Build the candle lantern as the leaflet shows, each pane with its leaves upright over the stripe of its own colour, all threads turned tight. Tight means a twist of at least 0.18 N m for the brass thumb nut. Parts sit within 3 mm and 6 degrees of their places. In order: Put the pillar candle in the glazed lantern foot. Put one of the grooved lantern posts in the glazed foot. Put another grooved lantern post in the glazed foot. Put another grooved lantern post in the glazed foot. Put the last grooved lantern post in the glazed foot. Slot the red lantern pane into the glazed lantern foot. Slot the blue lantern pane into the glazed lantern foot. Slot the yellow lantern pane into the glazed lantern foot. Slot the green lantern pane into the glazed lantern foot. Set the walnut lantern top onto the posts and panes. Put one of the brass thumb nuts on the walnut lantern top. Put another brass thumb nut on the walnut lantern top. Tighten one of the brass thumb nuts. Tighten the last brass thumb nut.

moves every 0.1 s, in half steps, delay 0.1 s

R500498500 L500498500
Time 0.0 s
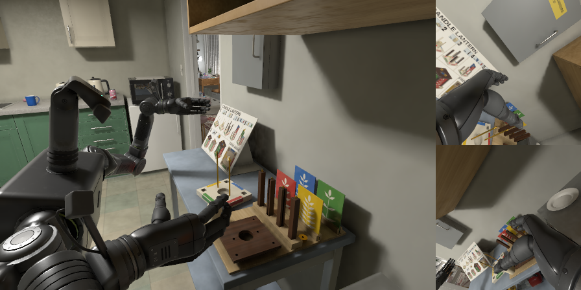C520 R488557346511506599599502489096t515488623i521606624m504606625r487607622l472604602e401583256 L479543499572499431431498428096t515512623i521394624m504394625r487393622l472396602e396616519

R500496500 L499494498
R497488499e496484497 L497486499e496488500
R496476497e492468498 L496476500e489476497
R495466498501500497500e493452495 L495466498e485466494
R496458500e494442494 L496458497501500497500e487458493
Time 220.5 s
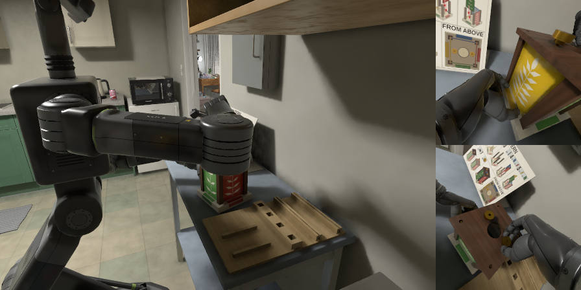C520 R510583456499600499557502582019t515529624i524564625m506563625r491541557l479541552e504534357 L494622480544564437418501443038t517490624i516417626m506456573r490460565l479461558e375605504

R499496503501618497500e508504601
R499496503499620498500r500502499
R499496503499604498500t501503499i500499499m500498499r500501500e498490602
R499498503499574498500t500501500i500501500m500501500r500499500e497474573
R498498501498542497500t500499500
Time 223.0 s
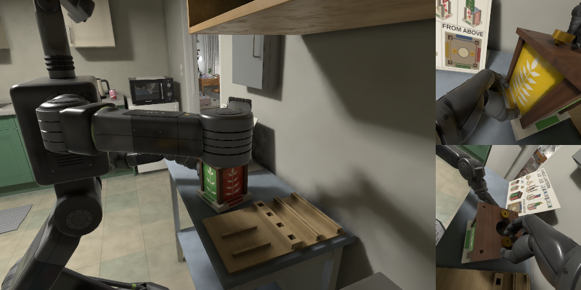C520 R510583456500600499482501598031t514523624i524570625m506570625r490540566l479540559e504532357 L493622480544564437418501443038t517489624i516417626m506456573r490460565l479461558e375605504

R500498500501388502500
R500498500500384500500t501502500i500499500m500498500
R498500501500382500500t501505500i500496500m500495500
R500498500499384498500e492484617
R500498500499404498500t500504500i500496500m500495500
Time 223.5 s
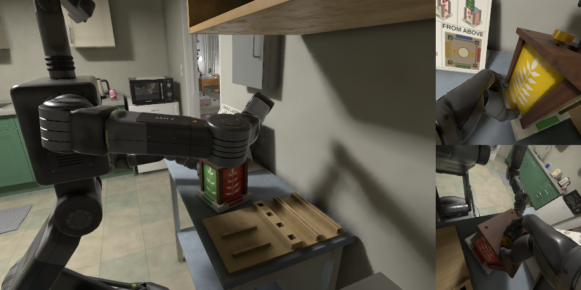C520 R510583456500600500414500550030t515524624i524569625m506569625r490540566l479540559e505539379 L494622480544564437418501443038t517490624i516417626m506456573r490460565l479461558e375605504

R500498500499434498500t500499500i500501500m500499500
R499500498497500499500t500506499i499499500m500498499r500500499
R501498497496566497500t501513497i499496499m500495498r500500497l500500498e511506441
R502498495498606497500t501520494i499492498m500493497
R500498496499618498500t502515496i499495499m500495498r500500497l501500497e509502381
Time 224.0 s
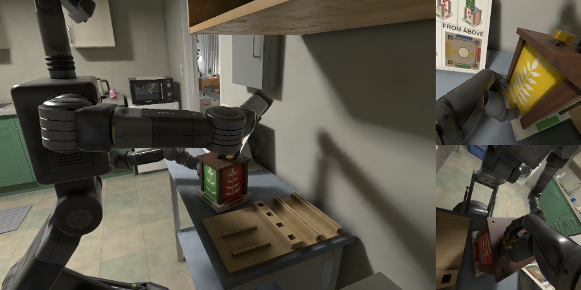C520 R510583456500600500401500516020t514528624i523565625m506563624r490540565l479540559e504538387 L494622480544564437418501443038t517490624i516418626m506456573r490460565l479461558e375605504

R498498497500620500500t503514496i499493498m500494498r500500497
R496496497500618500500l501501498
R497498499503610501500t504512497i499494498r500500497l500500498
R497496499503598501500t504511497i499495499m500495498l500500498e491472431
R497496499502594499500t505510497r500501497l500500498
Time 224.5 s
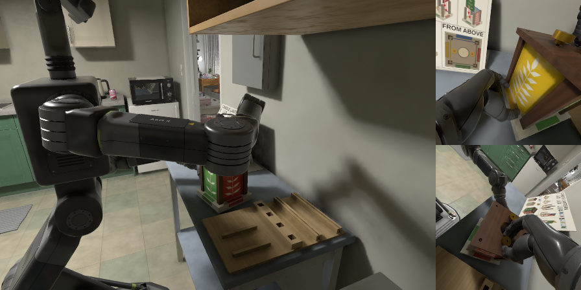C520 R510583456500600499460501592018t513530624i524564625m506562624r490540561l479540555e505537361 L494622480544564437418501443038t517490624i516417626m506456573r490460565l479461558e375605504

R496496500502590499500t504509498i499496499m500496499l500501498e495478471
R496498500502586499500t504508498m500496499r500501498l500501498
R496498500502588499500r500501498
R497498502499592498500t503507498l500501499
R497498502499596498500r499501499l500501499
